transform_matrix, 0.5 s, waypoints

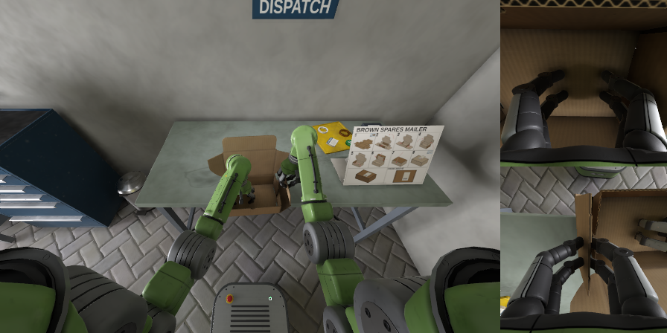R 524 -163 130, 0 6 -100, -8 100 6, 0, tips 18 -6 146, 18 8 146, -18 8 147, -18 -6 147. L 504 39 18, 1 -1 -100, -6 100 -1, 53, tips 19 33 147, 18 -36 147, -18 -33 146, -18 35 147. Base. Head 0 50. Camera 105 -2 734, 64 0 -76, 0 -100 0
right matrix: -0.997 -0.079 -0.004 0.524 -0.079 0.995 0.058 -0.163 -0.001 0.058 -0.998 0.130; gripper: 0.000; thumb: 0.018 -0.006 0.146; index: 0.018 0.008 0.146; middle: -0.018 0.008 0.147; ring: -0.018 -0.006 0.147
left matrix: -0.998 -0.061 0.015 0.504 -0.062 0.998 -0.008 0.039 -0.014 -0.009 -1.000 0.018; gripper: 0.053; thumb: 0.019 0.033 0.147; index: 0.018 -0.036 0.147; middle: -0.018 -0.033 0.146; ring: -0.018 0.035 0.147
base: 0.000 0.000 0.000
head: 0.000 0.872

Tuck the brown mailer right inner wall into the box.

right matrix: -0.997 -0.078 -0.005 0.522 -0.078 0.996 0.038 -0.114 0.002 0.039 -0.999 0.136; thumb: 0.018 0.006 0.141; index: 0.018 -0.009 0.138; middle: -0.018 -0.009 0.138; ring: -0.018 0.011 0.138
left matrix: -0.998 -0.069 0.000 0.500 -0.069 0.998 0.000 0.041 0.000 0.000 -1.000 -0.001; gripper: 0.065; thumb: 0.018 0.033 0.147; index: 0.018 -0.048 0.149; middle: -0.018 -0.034 0.147; ring: -0.018 0.037 0.148
